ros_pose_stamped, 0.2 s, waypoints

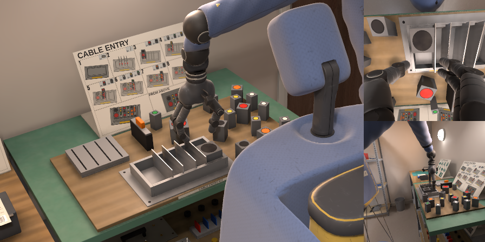R 696 -53 987, 0 3 -100, 5 100 3, 70, tips 0 -47 177, 15 45 178, -15 45 178. Camera -682 598 1972, 78 -34 -53, -44 -90 -7
pose: {position: {x: 0.6963, y: -0.0535, z: 0.9870}, orientation: {x: -0.026, y: -1.000, z: -0.013, w: 0.000}}
gripper: {position: 0.0696}
thumb: {thumb_x: 0.0000, thumb_y: -0.0469, thumb_z: 0.1766}
index: {index_x: 0.0152, index_y: 0.0453, index_z: 0.1781}
middle: {middle_x: -0.0152, middle_y: 0.0452, middle_z: 0.1782}

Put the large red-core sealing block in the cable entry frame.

pose: {position: {x: 0.7925, y: -0.0455, z: 0.9879}, orientation: {x: -0.136, y: -0.991, z: -0.015, w: -0.004}}
gripper: {position: 0.0704}
thumb: {thumb_x: 0.0000, thumb_y: -0.0472, thumb_z: 0.1766}
index: {index_x: 0.0152, index_y: 0.0458, index_z: 0.1781}
middle: {middle_x: -0.0152, middle_y: 0.0457, middle_z: 0.1783}
